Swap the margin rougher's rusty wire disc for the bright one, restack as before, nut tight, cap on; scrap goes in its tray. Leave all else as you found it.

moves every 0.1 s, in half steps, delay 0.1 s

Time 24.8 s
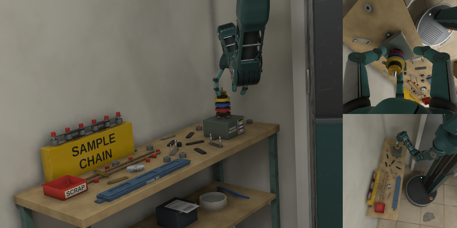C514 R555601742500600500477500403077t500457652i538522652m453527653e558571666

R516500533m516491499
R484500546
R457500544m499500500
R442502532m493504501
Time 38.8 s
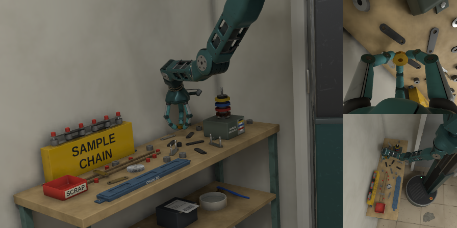C514 R497633743500600499480499402028t500478652i521512652m482511651e530561672

R496538500i481493491
R500526500i481493491
R502516499t500509496i485495493m510495495
Rt500503499i495498498m504498499
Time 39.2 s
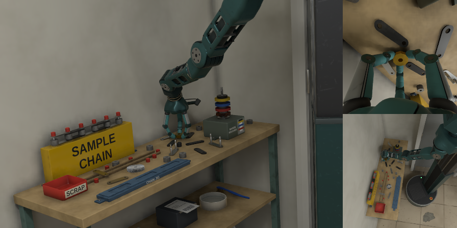C514 R496641743500600500480500402028t500478652i521512652m482511652e526555676

Rt500499500i501500500m499500500
R500502500500498500500t500499500m499501500
Rt500498500i501501500m499501500
R500502500500500500500t500498500i502501500m498501500
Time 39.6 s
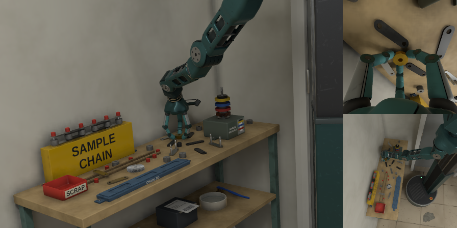C514 R496642743500600500481500402032t500476652i522513652m480512652e526554677

Rt500497500i503502500m498501499
Rt500497500m497502500
Rt500497500i503502501m498501500
R502500499
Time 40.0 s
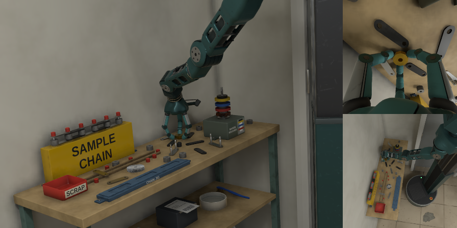C514 R496642743500600500481500402036t500474652i524514652m478513652e526554677

Rt500498500i503502501
Rt500501500
Rt500501500
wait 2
R500494500
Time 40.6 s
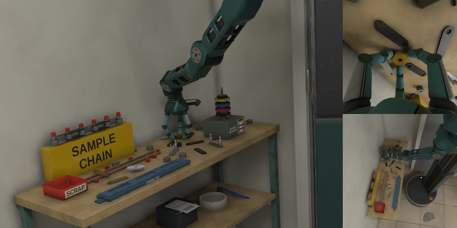C514 R496642743500600500481500402038t500473652i525515652m477513652e526554677

R500484500t500497500i505503501m497502500
R500472500t500490500i507504500m491505500
R501462502500502500500t500485501i511506500m487508501
R513452501500506500500t500487501m488507501
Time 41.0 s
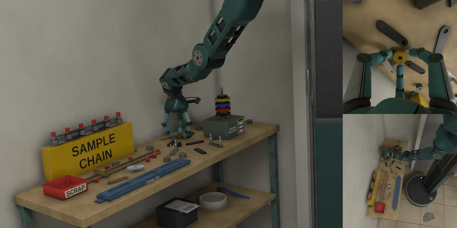C514 R496638743500600500481500402047t500469652i530517653m474515652e528557674

R526440500500510500500t500493500
R547434499500512500500
R560430502500516500500
R571430504499518498500
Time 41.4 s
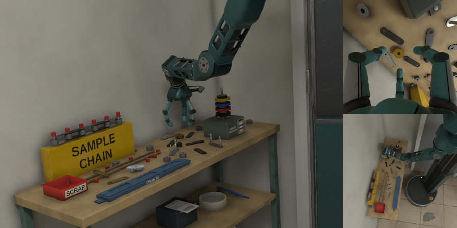C514 R502626743500600500474500403070t500457652i538522653m463522653e533563670

R578432503499518498500
R580436503500516500500
R580438503500516500500
R580444503499518498500
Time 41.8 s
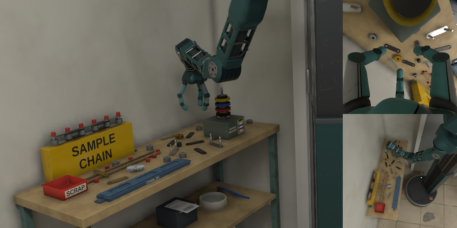C514 R520609743499600501460500408070t500457652i538522653m462522653e542567669

R578450503499516498500
R568462502499514498500
R556476502499510498500
R542496502499508498500
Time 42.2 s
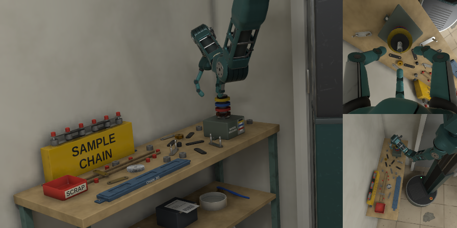C514 R534600744500600500451500413070t500457652i538522653m462522653e546567670

R527516502500506500500
R514542500500504500500
R503562501
R499564498
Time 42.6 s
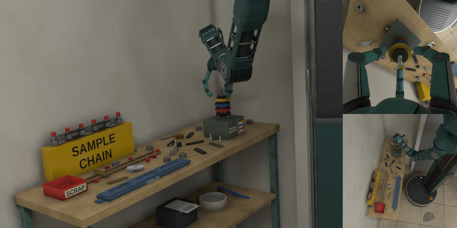C514 R541604744500600500447500415070t500457652i538522653m462522653e549568669

R499554498
R500538500
R500522500
R500510500
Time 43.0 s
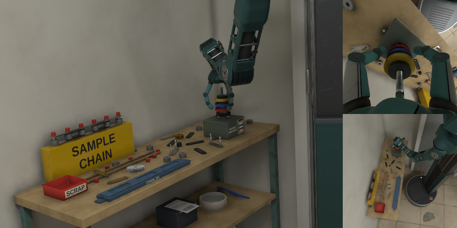C514 R541615744500600500447500415070t500457652i538522653m462522653e550570667

hold
hold
Rt500503500i497498500m503498500
Rt500505500i495497500m505497500
Rt500505500
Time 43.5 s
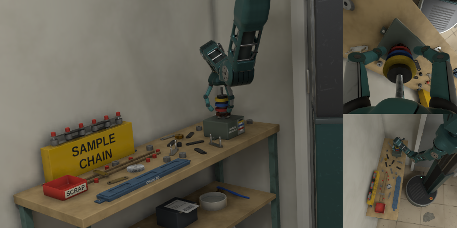C514 R541617744500600500447500415069t500457652i537522653m463521653e550570666

Rt500505500i495497500m505497500
Rt500505500i495497500m505497500
Rt500505500i495497500m505497500
Rt500499500i495497500m501499500
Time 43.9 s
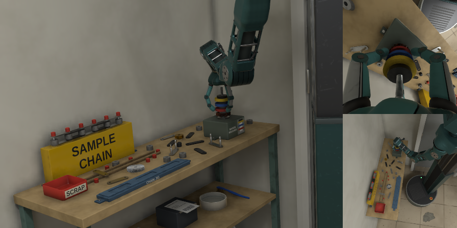C514 R541617744500600500447500415056t500463652i531518653m469518653e550570666

Rt500503499i496497498m505497498
Rt500509497i490494496m511493496
Rt500514496i484491494m517490494
Rt500514496i483490494m518490493
hold
Ri483490493
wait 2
R500486500
